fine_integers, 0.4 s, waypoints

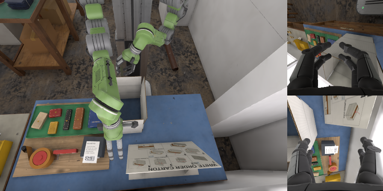R 705 -96 1117, 20 0 -98, 98 2 20, 126, tips 18 -74 147, 18 74 146, -18 75 146, -18 -74 147. L 312 -76 1094, 13 -50 -86, 1 87 -50, 20, tips 19 18 147, 18 -18 147, -18 -18 146, -18 18 147. Base. Camera 816 -21 1713, -47 8 -88, 8 100 5
70460,-9576,111698,20901,21314,2131,12610,1805,-7377,14703,1842,7405,14629,-1842,7458,14611,-1842,-7436,14684,31165,-7617,109368,-312,29071,-7795,1959,1874,1751,14672,1842,-1808,14653,-1842,-1781,14641,-1842,1790,14666,0,0,0

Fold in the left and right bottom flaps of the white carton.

69463,-9500,108698,20952,21183,2223,12596,1808,-7409,14660,1842,7387,14616,-1842,7449,14618,-1842,-7445,14623,32125,-8191,107868,-206,29070,-7510,1984,1875,1730,14632,1842,-1777,14660,-1842,-1787,14612,-1842,1854,14640,-9,12,-1
